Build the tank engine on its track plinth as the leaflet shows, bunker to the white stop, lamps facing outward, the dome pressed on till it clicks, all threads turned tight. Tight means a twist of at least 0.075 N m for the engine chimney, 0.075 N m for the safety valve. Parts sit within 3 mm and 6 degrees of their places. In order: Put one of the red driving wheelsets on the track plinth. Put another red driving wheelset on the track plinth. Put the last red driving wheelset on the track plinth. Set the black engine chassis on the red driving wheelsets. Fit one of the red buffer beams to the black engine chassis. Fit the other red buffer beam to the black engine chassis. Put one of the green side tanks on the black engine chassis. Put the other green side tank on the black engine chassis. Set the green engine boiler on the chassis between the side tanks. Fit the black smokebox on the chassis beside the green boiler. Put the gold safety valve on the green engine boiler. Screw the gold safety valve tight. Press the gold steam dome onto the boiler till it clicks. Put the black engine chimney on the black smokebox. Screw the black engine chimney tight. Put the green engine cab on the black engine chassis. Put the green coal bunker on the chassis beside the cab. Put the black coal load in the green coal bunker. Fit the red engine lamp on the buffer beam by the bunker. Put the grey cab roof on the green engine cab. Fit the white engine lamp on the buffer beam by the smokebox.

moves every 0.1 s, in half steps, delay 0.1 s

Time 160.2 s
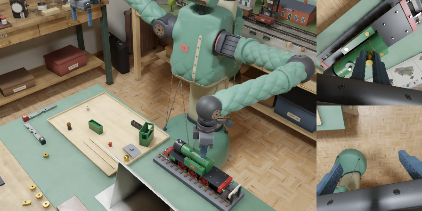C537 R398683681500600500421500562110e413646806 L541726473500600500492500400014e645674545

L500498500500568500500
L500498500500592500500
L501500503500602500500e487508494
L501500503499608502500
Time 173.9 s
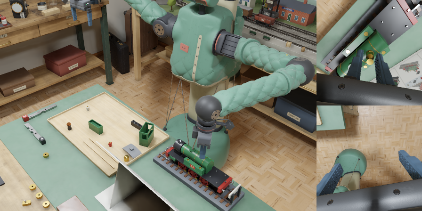C537 R398683681500600500421500562110e413646806 L540726473500600500487500401017e645676545

hold
L501496503500502500500
L501496503500528500500
L501496503500564500500
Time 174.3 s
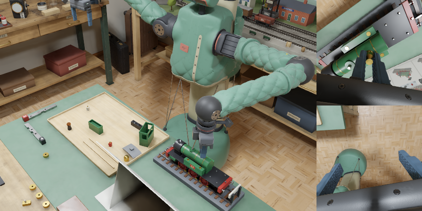C537 R398683681500600500421500562110e413646806 L540726473500600500497500400014e645675545

L502496501500590500500
L502496501500604500500e487510494
L501496503500608500500
L501496503499610502500
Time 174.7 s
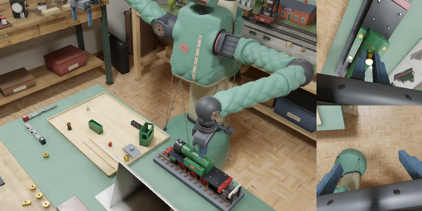C537 R398683681500600500421500562110e413646806 L540726473500600500440500420014e645678544

L501496503499610502500
L502496501500610500500e487508494
L501496503500610500500
L501496503499610502500
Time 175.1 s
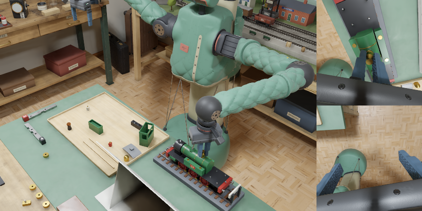C537 R398683681500600500421500562110e413646806 L540726473500600500401500489014e645680543

L501496503499608502500e489510495
L499496502500610500500
L499496502500610500500
L501496503499610502500e488512492
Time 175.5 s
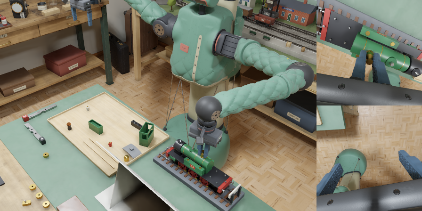C537 R398683681500600500421500562110e413646806 L540726473500600500424500565014e645682543

L502496501499610502500
L502496501499608502500e487506494
L501496503500608500500
L501496503500610500500
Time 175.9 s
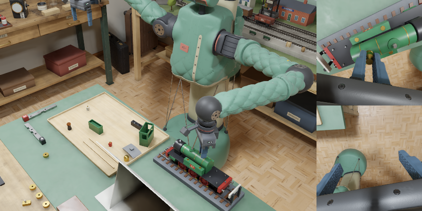C537 R398683681500600500421500562110e413646806 L540726473500600500497500600014e646684543

L501496503500608500500
L501496503500610500500e488504497
L501496503500610500500
L502496501500608500500
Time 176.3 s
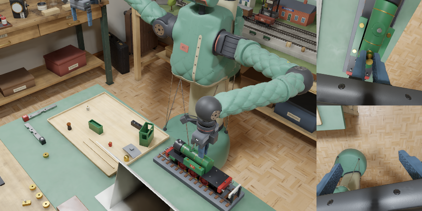C537 R398683681500600500421500562110e413646806 L540726473500600500572500570014e646685542

L502498501500608500500
L502498501500610500500e485508493
L501496503500600500500
L501496503500590500500
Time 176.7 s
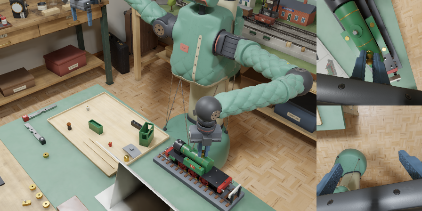C537 R398683681500600500421500562110e413646806 L540726473500600500600500496014e645687542

L501496503500558500500
hold
L501496503500504500500
hold
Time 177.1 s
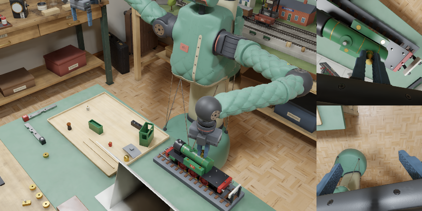C537 R398683681500600500421500562110e413646806 L540726473500600500588500453014e645688542

L501496503500500500510
hold
hold
L502498501
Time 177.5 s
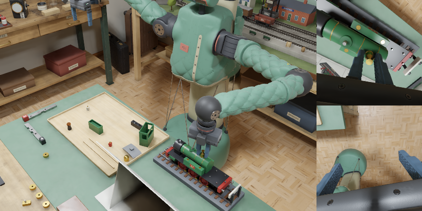C537 R398683681500600500421500562110e413646806 L540726473500600500588500453024e645688542

L502498501500498500500
L502498501500470500500e487494499
L501498503500436500500
L501494503500412500500
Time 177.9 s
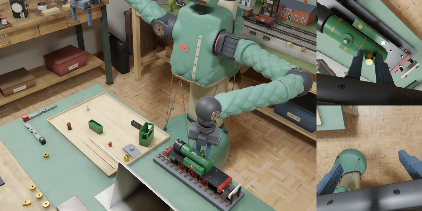C537 R398683681500600500421500562110e413646806 L540727473500600500595500468024e645687542

L501496503500398500500e486496496
L501498503500392500500
L501496503500390500500e489492499
L502496501499390502500
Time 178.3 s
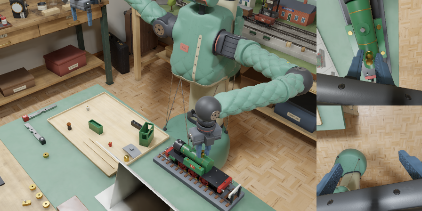C537 R398683681500600500421500562110e413646806 L540727473500600500591500542024e645686542

L502496501499390502500
L501496503500392500500e487492499
L501496503500392500500
L501496503500392500500
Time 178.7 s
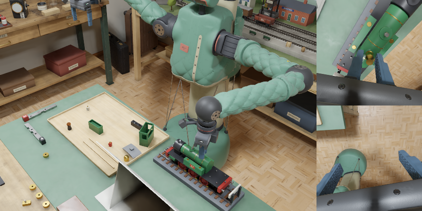C537 R398683681500600500421500562110e413646806 L540726473500600500530500595024e646685543

L502498501500392500500e485496495
L502498501500390500500
L501496503500390500500e486490498
L501498503500390500500
